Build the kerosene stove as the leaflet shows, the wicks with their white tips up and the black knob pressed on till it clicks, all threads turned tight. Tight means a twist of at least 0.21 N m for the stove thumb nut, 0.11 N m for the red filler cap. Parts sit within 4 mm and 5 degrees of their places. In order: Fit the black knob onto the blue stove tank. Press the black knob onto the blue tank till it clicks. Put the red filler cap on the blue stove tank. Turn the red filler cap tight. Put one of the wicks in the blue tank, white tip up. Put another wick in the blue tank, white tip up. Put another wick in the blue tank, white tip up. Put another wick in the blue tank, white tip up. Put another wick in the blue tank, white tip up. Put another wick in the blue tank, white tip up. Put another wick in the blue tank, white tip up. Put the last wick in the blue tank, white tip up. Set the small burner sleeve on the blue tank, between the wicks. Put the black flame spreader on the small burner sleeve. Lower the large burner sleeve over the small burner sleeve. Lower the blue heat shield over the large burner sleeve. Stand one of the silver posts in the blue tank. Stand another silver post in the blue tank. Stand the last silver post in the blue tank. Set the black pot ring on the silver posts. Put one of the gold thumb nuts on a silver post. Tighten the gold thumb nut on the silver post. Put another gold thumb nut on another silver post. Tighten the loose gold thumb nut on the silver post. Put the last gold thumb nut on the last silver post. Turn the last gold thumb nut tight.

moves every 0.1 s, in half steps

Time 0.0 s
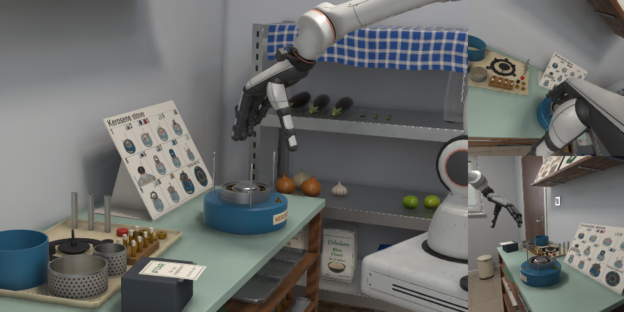C512 R520581679500600501428499570136t521485675i530648677m506649678r482650673l460647646e630490602

hold
R501498501
Ri501500500m501500500r500485502l500497502
Ri503500500m502500500r501441491l502469509
Ri503500500m503500500r502417458l509424494
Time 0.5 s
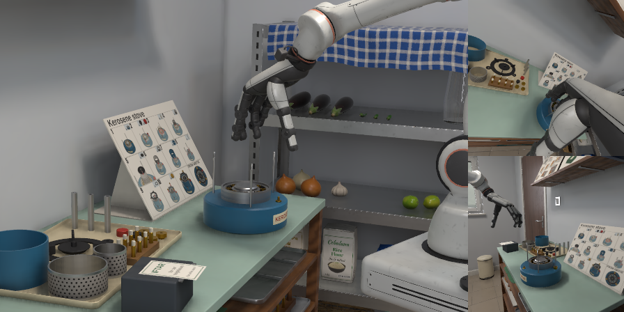C512 R520581680500600501428500570136t521485675i532648677m507649678r483606670l462625654e630490602

Rr503431425l510414454
Rr502469435l506447436
R501500499l501487452
Rr501500492l499502479
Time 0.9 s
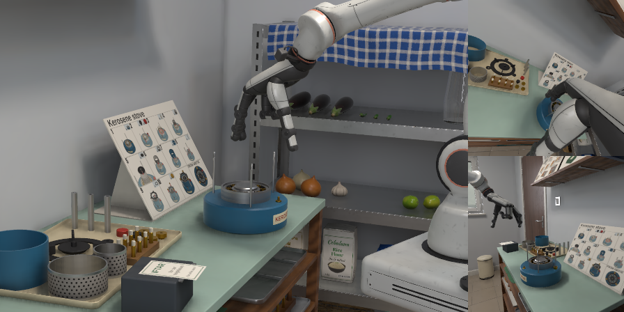C512 R520581679500600501429499570136t521484675i533648677m509649678r485557596l469555591e630490602

Ri501498501r501500497l501501492
R496502499500496500500t500506501i501491501m500494500
R486506492501488499500t500511502i500486501m500488500
R477508486503482497500t500512501i500488500m500488500
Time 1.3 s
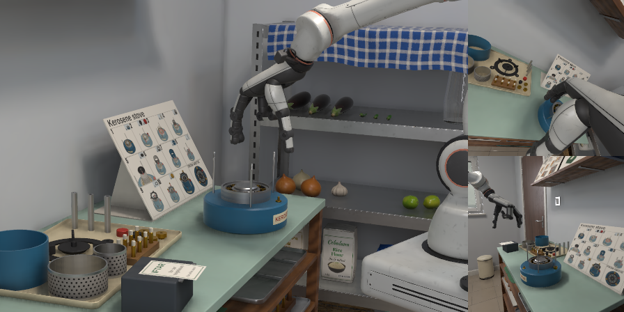C512 R518583678501600502424500565124t521493677i533636678m509640678r486557594l470555585e629490603

R474510484504476499500t500512500i500490499m500488500
R473512482503474500500t500510500i500489500m500488500
R473512482501474499500t500511500i500488500m500488500
R474510484504472498500t500512500i500487500m500488500
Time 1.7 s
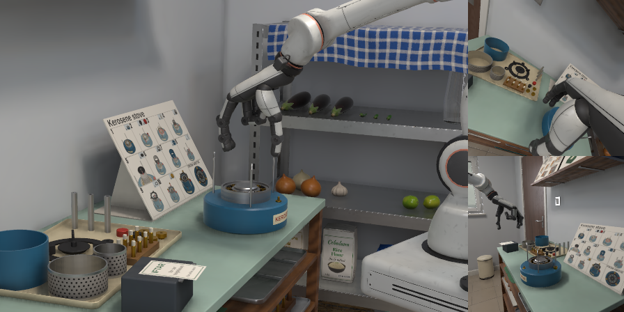C512 R512585674503600505413500549095t522507677i534621678m509625678r486557594l470555585e625489606

R476512482504472498500t500510500i500488500m500488500
R477510483503474500500t500510500i500488500m500488500
R477510483501474501500t500510500i500488500m500488500
R478508485503472500500t500510500i500488500m500488500
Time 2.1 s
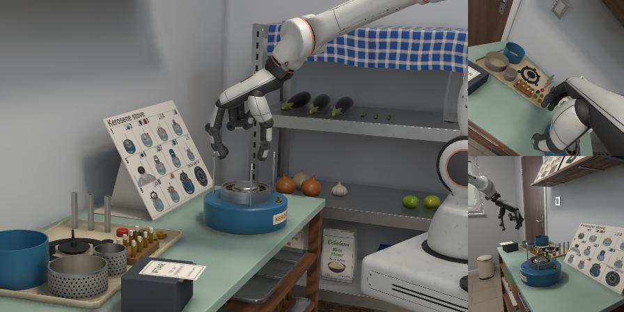C512 R506588671503600509405500530066t521520677i534606678m509609678r486557594l470555585e621489609

R478508485504472501500t500510500i500488500m500488500
R478510485503474503500t500510500i500494500m500488500
R480508486503474500500t500510500i500495500m500495500
R478508485503472500500t500511500i500496500m500495500
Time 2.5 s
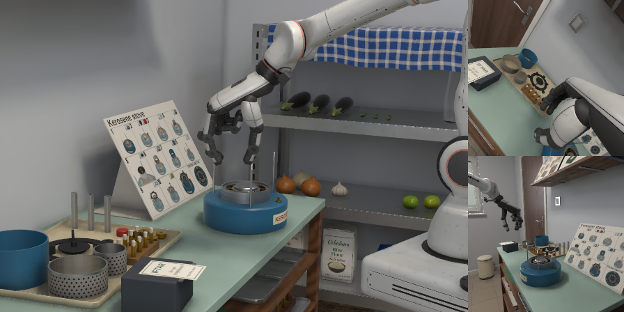C512 R501590668502599513400501509043t521532677i534596678m509597678r486557594l470555585e617489611

R478510485503474503500t500502499m500497499l500500499
R478510485503474503500t501511497i499492498m500491498r500501497l500501497
R480508486504474501500t500503500i500499500m500498500r500501500l500501500
R478510485504472501500t500509499i500497499m500498499r500501499l501500499
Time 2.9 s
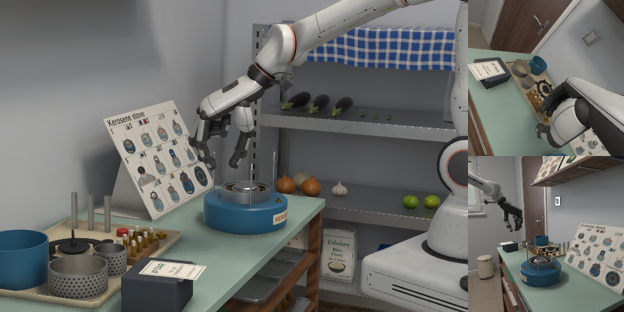C512 R496592665499599517401501489029t522541676i533591677m509591677r486557592l470556584e613489614

R480512483503472503500t499496501i501504501m500503501r500500502l500500501
R478512485503474503500t499498501
R478512485503474503500l500500501
R478516485503474503500
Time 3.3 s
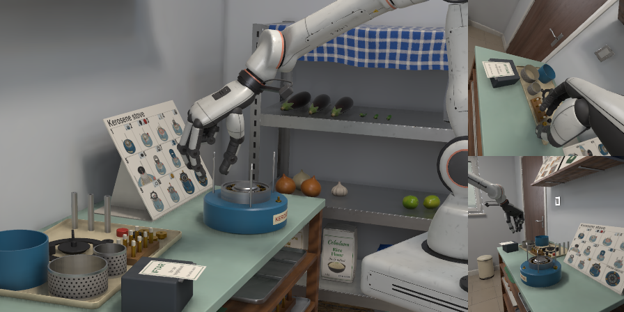C512 R490596662494598519405501468033t521539677i534594678m509594678r486557594l470556585e607490617

R478520485503474503500
R484520488503478503500
R491518492502484504500
R497510497500492503500
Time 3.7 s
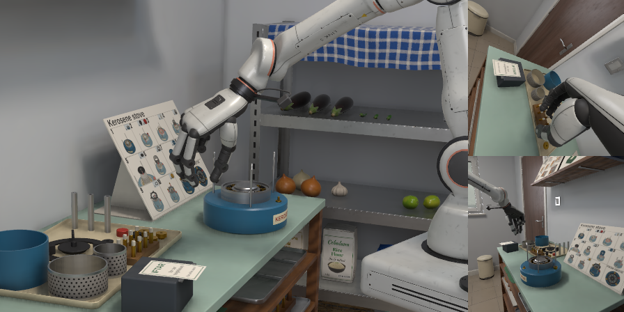C512 R487600659490597520411500454033t521539677i534594678m509594678r486557594l470556585e602491620

hold
hold
R503498500
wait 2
R506498500
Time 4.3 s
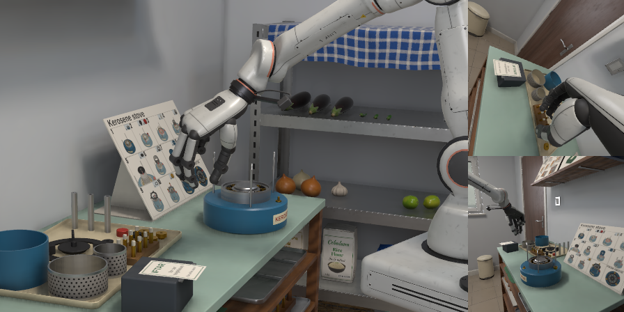C512 R487600659490597520411500454033t521539677i534594678m509594678r486557594l470556585e602491620

hold
hold
hold
B501500500
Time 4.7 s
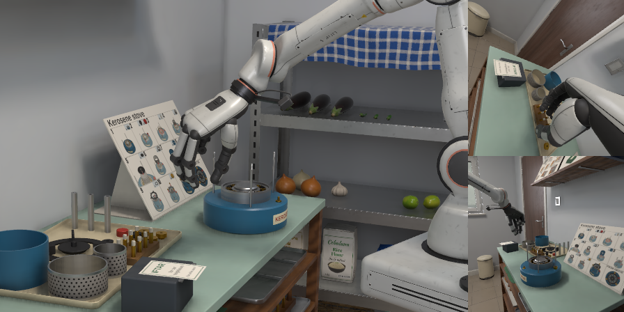C512 R487600659490597520411500454033t521539677i534594678m509594678r486557594l470556585e602491620

R503498500500498500500 B508497500
B520491500
B534486500
B544482500
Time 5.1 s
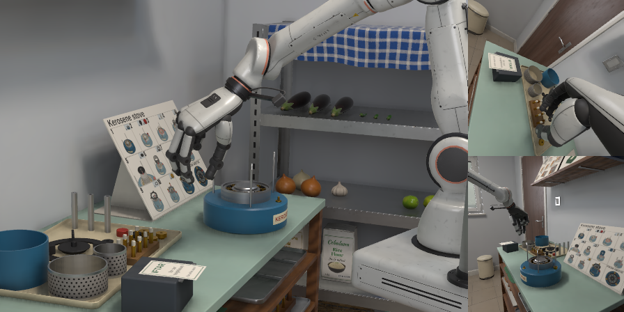C512 R483600670489597520412500453033t521539677i534594678m509594678r486557594l470556585e599491628

B550479499
B555477499
B554478500
B548480500
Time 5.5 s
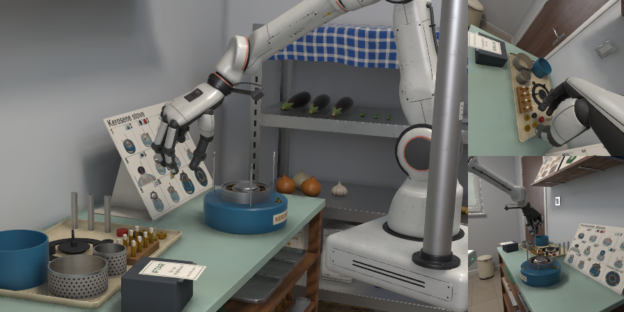C512 R473601694490597520412500453033t521539677i534594678m509594678r486557594l470556585e589491651

B542483500
B531487500
B518492500
hold
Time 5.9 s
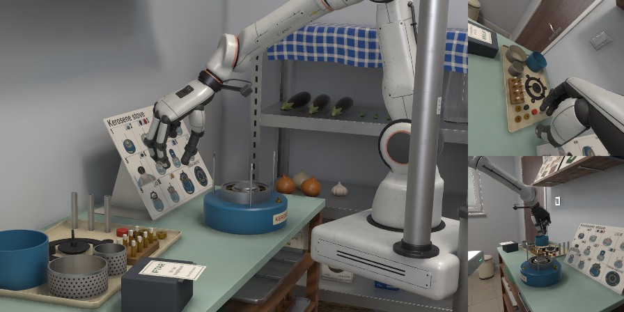C512 R468600705490598519412500453033t521539677i534594678m509594678r486557594l470556585e583491666

hold
hold
hold
R500500503
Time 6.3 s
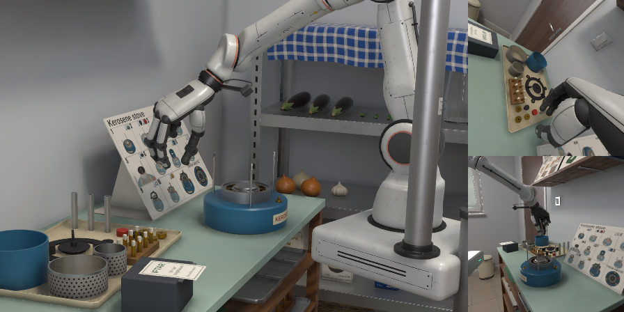C512 R468600705490597520412500453033t521539677i534594678m509594678r486557594l470556585e583491665

hold
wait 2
R503506500e500508500
R503522500e500524500
R503538500e500538500
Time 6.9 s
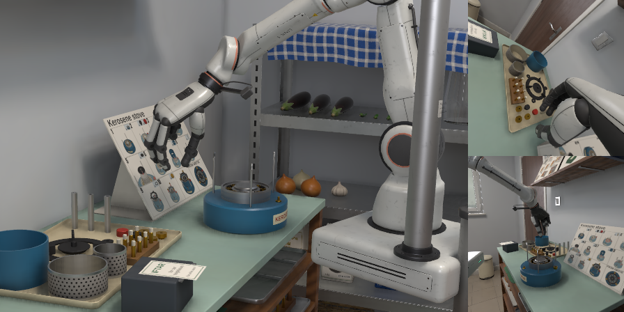C512 R468603705490597520411500453033t521539677i534594678m509594678r486557594l470556585e583493666

R503544500e499544501
R501542501e499542501
R501534501e501540499
R503518500e501526499
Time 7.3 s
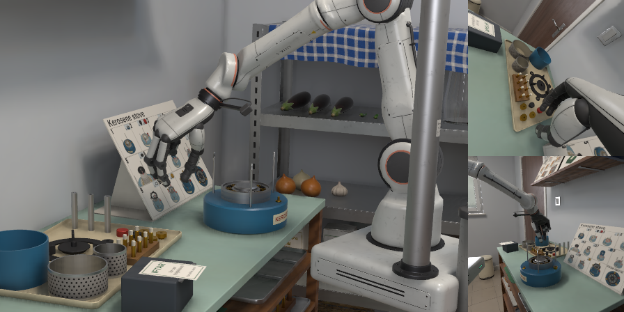C512 R468613705490597520411500453033t521539677i534594678m509594678r486557594l470556585e582503666

hold
hold
hold
hold
hold
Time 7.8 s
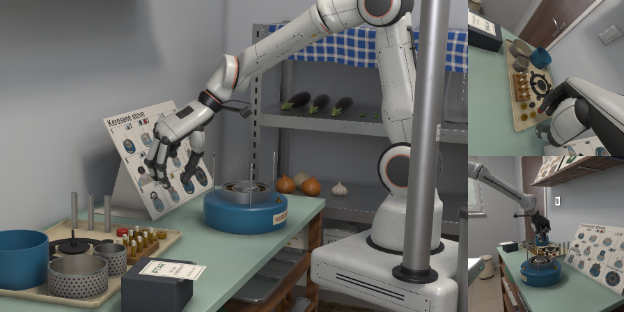C512 R468613705490597520412500453033t521539677i534594678m509594678r486557594l470556585e583504666

E510498
E534492
E560486
E575483
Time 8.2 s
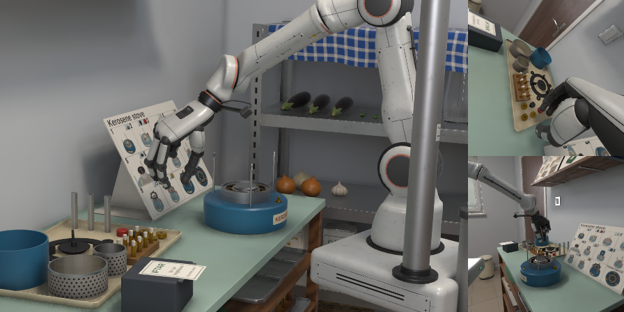C512 R468613705490597520412500453033t521539677i534594678m509594678r486557594l470556585e583504666

E566485
hold
hold
hold
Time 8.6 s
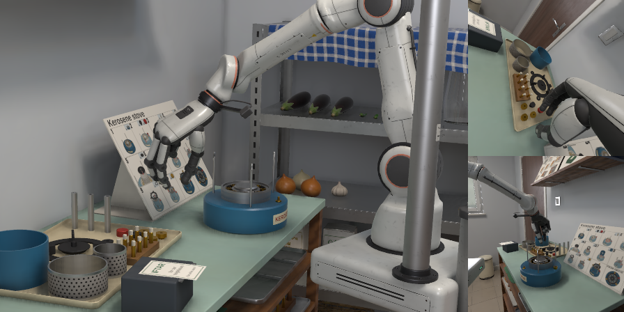C512 R468613705490597520412500453033t521539677i534594678m509594678r486557594l470556585e583504666

hold
hold
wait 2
R491510496
R478522491
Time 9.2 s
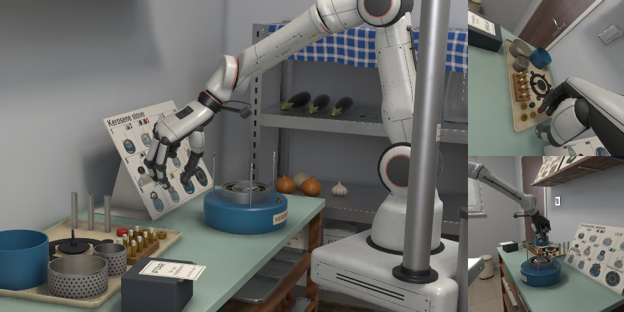C512 R467614704489597520411500453033t521539677i534594678m509594678r486557594l470556585e582504666

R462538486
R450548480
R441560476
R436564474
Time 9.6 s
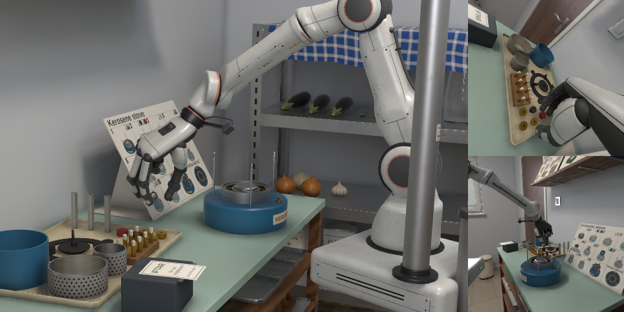C512 R456624700490598520411501453033t521539677i534594678m509594678r486557594l470556585e570508670

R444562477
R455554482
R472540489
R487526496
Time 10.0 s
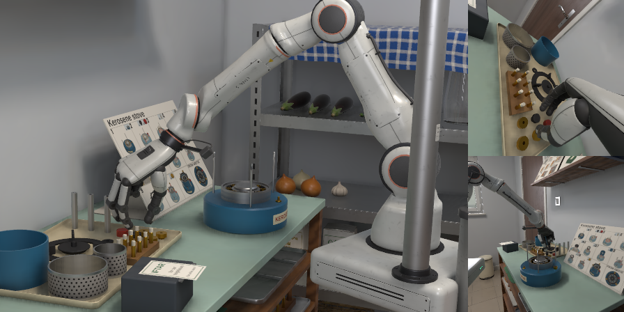C512 R446637696491598520412501453033t521539677i534594678m509594678r486557594l470556585e558514672

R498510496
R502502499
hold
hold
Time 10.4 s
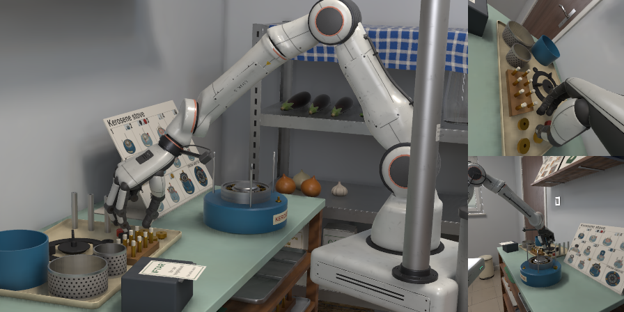C512 R445639696490597520412500453033t521539677i534594678m509594678r486557594l470556585e557514673

R495494498497486499500
R489490496496470497500
R486490498495464498500
R488490499495462498500
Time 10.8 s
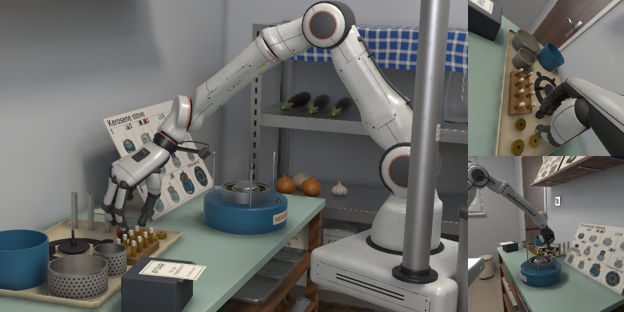C512 R443638695488598516421500438033t521539677i534594678m509594678r486557594l470556585e554517676

R488492499496462496500
R487492497496464496500
R487496497496464496500
R488498499496464496500
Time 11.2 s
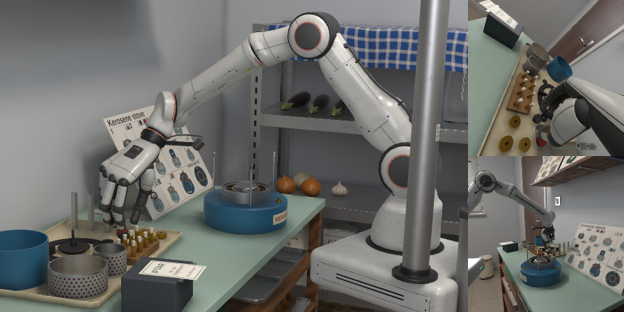C512 R440637694487599510442501418033t521539677i534594678m509594678r486557594l470556585e546524680

R490504498496464496500
R493510499496468496500
hold
R500502500499496498500
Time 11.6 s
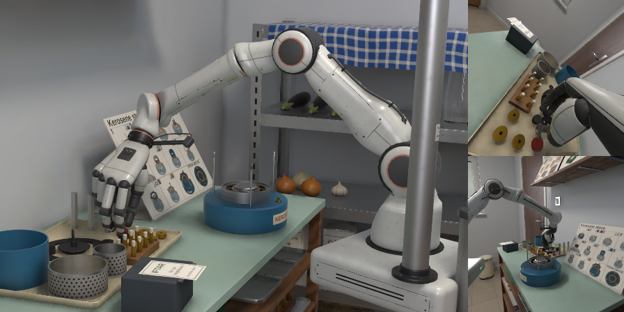C512 R438639694489599505461500408033t521539677i534594678m509594678r486557594l470556585e539532684

hold
hold
R506512499
R507526496
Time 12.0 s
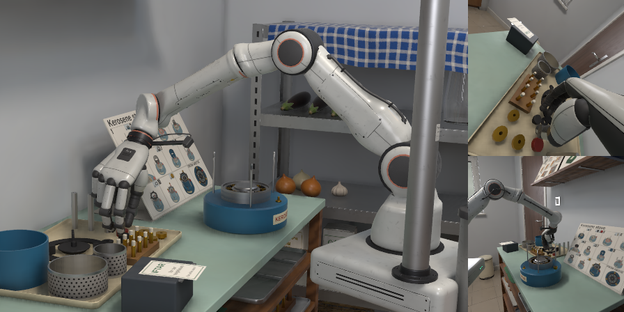C512 R438640693489599505462500408033t521539677i534594678m509594678r486557594l470556585e539532684

R505530497
R504524498
R503514501
R503504501
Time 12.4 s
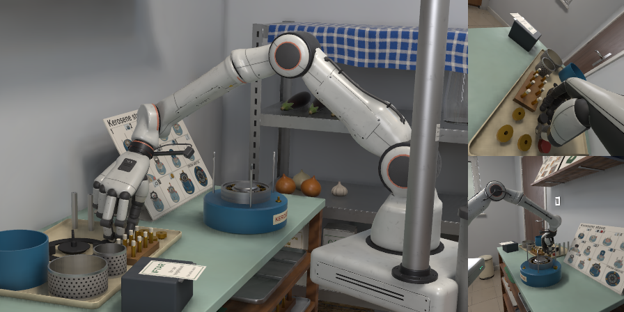C512 R438646693489599505461500408033t521539677i534594678m509594678r486557594l470556585e537534685

hold
hold
Rt500507500i500494500m500495500
R502500499500498500500t500512500i500489500m500489500
Rt500505499i499498500m500499500
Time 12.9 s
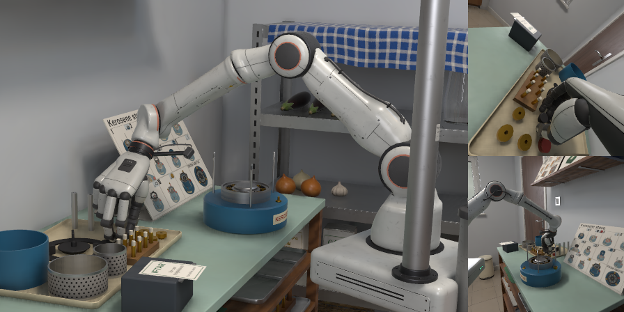C512 R438646693489599504462500408022t521545677i534588678m509589678r486557594l470556585e537534685

Rt501509498i499496499m500497499r499500497l501500497
Rt502514495i498494497m500496497r500500496
Rt502516495i499491497m500492497r500500496l501501496
Rr500500496l501501496
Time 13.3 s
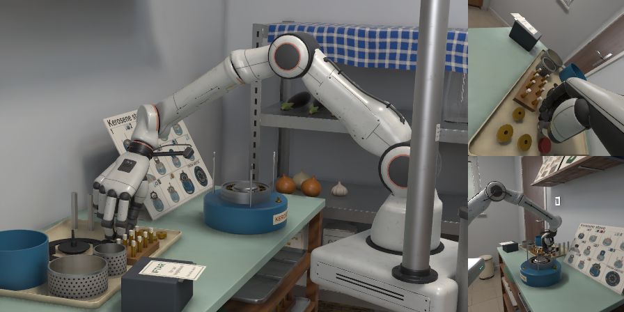C512 R438646693489599504462500407017t521549676i534588678m509586677r486557590l470556581e537534685

R503500501501500502500i499490497r500500496
Rr500500496l500501497
Rr500501496l500501497
R504496500
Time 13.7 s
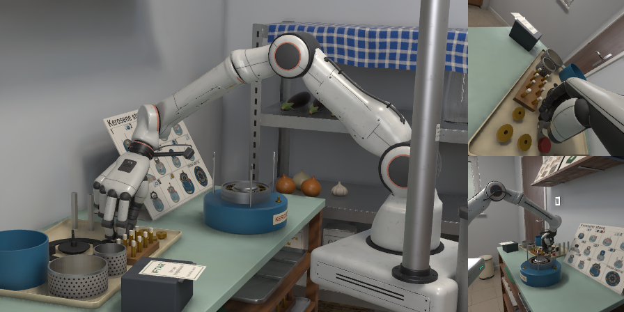C512 R438646693488599504462500407016t521549676i534588678m509586677r486557585l470558577e537534685

R504482500r499501496l500501497
R507462501
R524442508500502500500r499501497l500501497
R545432518500504500500
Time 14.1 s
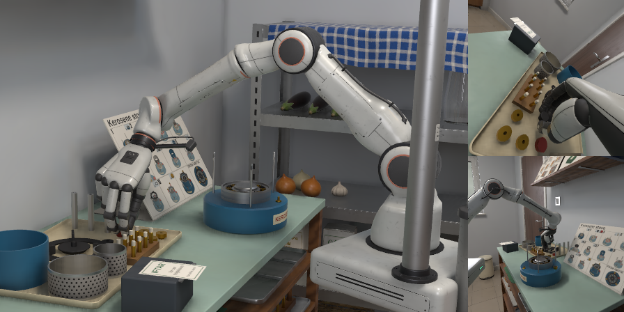C512 R440639694488599505462500408016t521549676i534588678m509586677r486558581l469559574e541530684

R566430525500504500500r500502498
R580438530499504498500
R590442533499504498500
R593448534499504498500r500502499
